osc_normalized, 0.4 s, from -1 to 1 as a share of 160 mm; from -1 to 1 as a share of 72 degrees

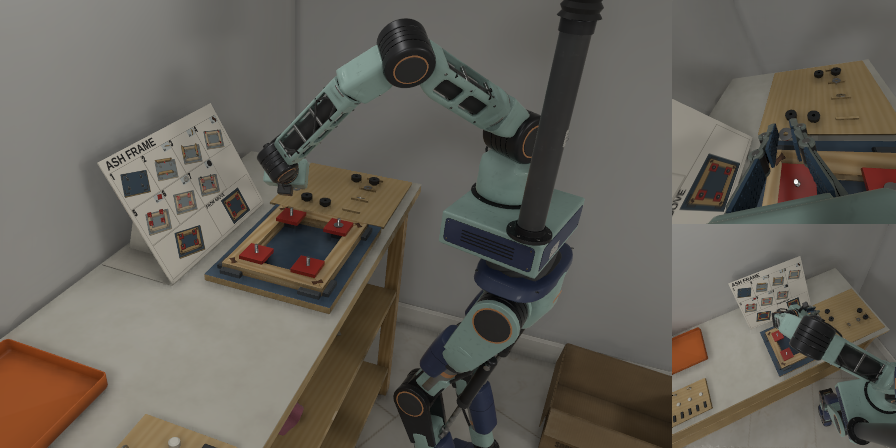R 514 162 102, 43 -70 -57, -86 -52 0, 22. Base. Camera -371 1191 772, 51 -70 -50, -80 -61 4

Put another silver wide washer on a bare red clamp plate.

[-0.151, 0.241, -0.075, 0.006, 0.000, 0.001, 0.74, 0.000, 0.000, 0.000]
